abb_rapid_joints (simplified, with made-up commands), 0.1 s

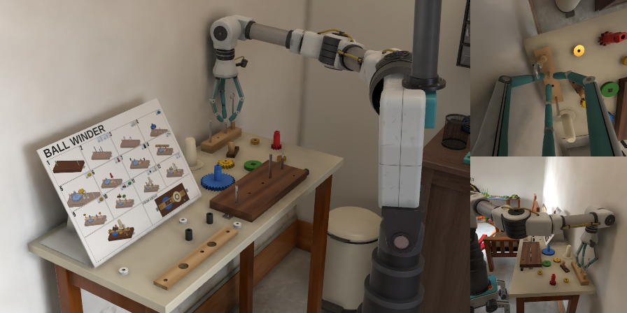R joints 78 65 -63 57 -103 96 54, 586 -572 84, 0 -1 -100, -45 89 0, 22, tips 0 -17 200, 15 9 200, -15 9 200. Torso joints 302. Base. Camera 63 1324 869, 23 -88 -43, -97 -25 1
MoveAbsJ [78.1,64.7,-63.5,57.1,-102.9,96.0,53.5], v10, fine, tool0;
g_MoveTo 21.5;
Set_thumb [0.0,-17.0,200.0];
Set_index [15.2,8.6,199.8];
Set_middle [-14.7,8.7,200.1];
Set_torso [301.7];
Set_base [0.0,0.0,0.0];

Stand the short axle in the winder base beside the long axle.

MoveAbsJ [77.8,64.5,-63.5,56.8,-102.9,95.6,53.4], v20, fine, tool0;
Set_thumb [0.0,-17.0,199.9];
Set_index [15.3,8.6,199.8];
Set_middle [-14.7,8.8,200.0];
Set_base [-0.1,0.0,0.0];
